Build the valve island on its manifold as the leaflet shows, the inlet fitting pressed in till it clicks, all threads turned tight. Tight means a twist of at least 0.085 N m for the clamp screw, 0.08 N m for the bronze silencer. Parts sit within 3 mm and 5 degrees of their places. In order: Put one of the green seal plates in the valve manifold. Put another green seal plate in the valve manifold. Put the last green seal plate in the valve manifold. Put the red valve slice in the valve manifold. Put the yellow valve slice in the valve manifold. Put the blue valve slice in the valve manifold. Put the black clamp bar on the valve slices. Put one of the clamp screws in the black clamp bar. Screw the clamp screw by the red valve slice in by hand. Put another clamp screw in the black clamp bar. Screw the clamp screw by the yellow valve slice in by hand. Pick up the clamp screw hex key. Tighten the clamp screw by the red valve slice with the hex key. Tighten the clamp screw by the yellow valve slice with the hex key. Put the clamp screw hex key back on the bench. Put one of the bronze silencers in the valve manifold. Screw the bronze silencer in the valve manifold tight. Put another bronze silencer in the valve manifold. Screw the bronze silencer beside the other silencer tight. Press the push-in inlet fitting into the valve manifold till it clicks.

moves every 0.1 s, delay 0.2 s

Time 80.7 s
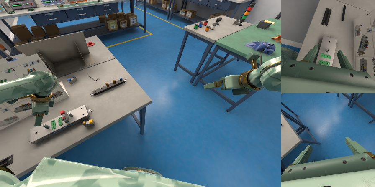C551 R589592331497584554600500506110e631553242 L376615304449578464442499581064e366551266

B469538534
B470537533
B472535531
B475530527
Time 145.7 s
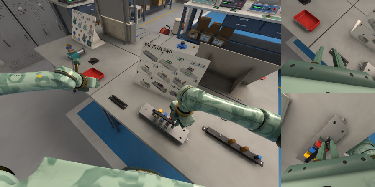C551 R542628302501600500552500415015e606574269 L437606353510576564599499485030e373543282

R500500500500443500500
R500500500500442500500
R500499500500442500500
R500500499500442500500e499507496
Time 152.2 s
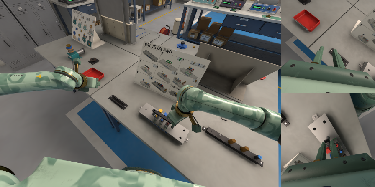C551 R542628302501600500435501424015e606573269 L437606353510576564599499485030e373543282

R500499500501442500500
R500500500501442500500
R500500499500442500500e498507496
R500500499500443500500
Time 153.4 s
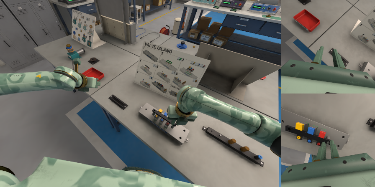C551 R542628302501600500597499522015e604579266 L437606353510576564599499485030e373543282

R500500500500442500500
R500500500500442500500
R500502499500443501500
R500503499500450501500e497509495
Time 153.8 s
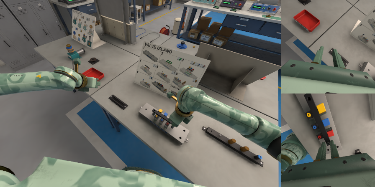C551 R542628303501600500557500582015e603582265 L437606353510576564599499485030e373543282

R500504500500460500500
R500503500500477500500
R501500500501492500485
hold
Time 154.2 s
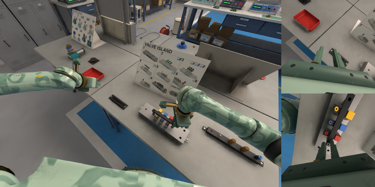C551 R542630302501600499493501600015e602584263 L437606353510576564599499485030e373543281

hold
hold
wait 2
R500500499500523500500
R500500499500547500500
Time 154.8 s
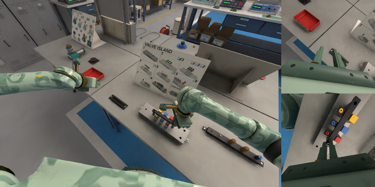C551 R542630302500600500492500600009e602585263 L437606353510576564599499485030e373543281

R500500499499557500500e502495503
R500500499499558500500
R500500499500558500500
R500500499500558500500e501496502
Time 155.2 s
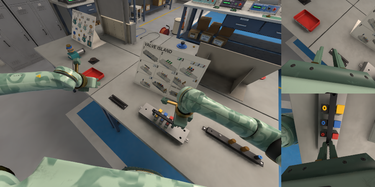C551 R542630302500600500561500579009e603583264 L437606353510576564599499485030e373543281

R500500499500558500500
R500500499499557500500
R500500500499557500500e501497503
R500500500499558500500
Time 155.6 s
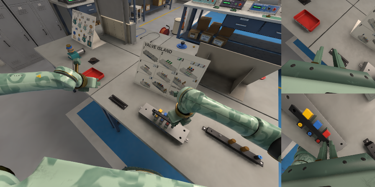C551 R542630302500600501598499518009e604581265 L437606353510576564599499485030e373543282

R500500500500558500500
R500500500500559499500
R500500499500558499500e501497502
R500500499500558500500
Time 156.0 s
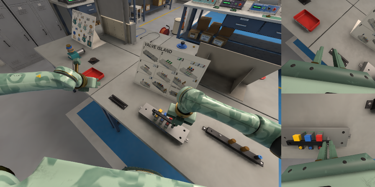C551 R542630302501600500579500439009e605578267 L437606353510576564599499485030e373543282

R500500499500558500500
R500500499500558500500
R500500499499558500500e501498501
R500500499499557500500
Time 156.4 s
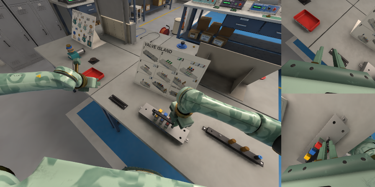C551 R542630302501600501507500400009e605577268 L437606353510576564599499485030e373543282

R500500499500558500500
R500500499500558500500
R500500499500558500500e501497501
R500500499500558500500
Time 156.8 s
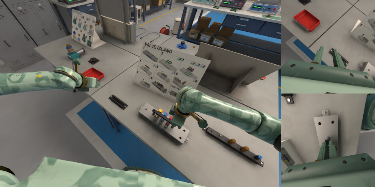C551 R542630302501600500431501428009e606575269 L437606353510576564599499485030e373543281

R500500499500558500500
R500500499500559500500
R500500499500558500500e501498501
R500500499500557500500
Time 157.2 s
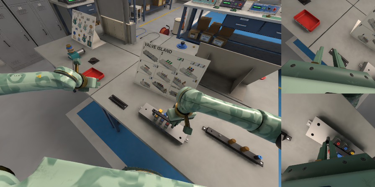C551 R542630302501600500401501513009e606574269 L437606353510576564599499485030e373543282

R500500499500551501500
R500500499500540501500
R500500499499523500500
R500500499499509500500
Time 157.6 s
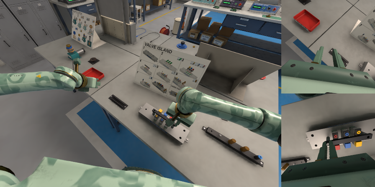C551 R542630302501600500430500571009e607572270 L437606353510576564599499485030e373543282

hold
R500500499500500500500
hold
R500500499500499500510
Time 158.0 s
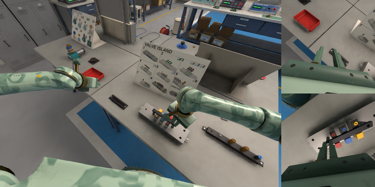C551 R542630302501600500441500581009e607572270 L437606353510576564599499485030e373543282

R500500499500500500506
R500500500
hold
hold
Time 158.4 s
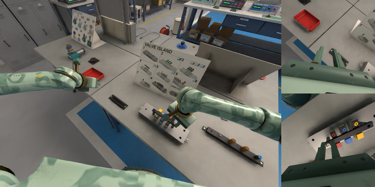C551 R542630302501600500441500580015e607572270 L437606353510576564599499485030e373543282

hold
R500498500
R500486500
R500474500
R500471500
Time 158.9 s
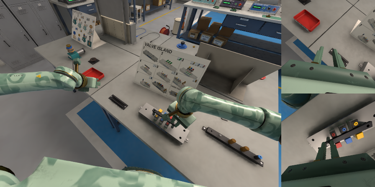C551 R542628302501600500441500580015e607571271 L437606353510576564599499485030e373543282

R500476499e501488506
R500486499
hold
hold
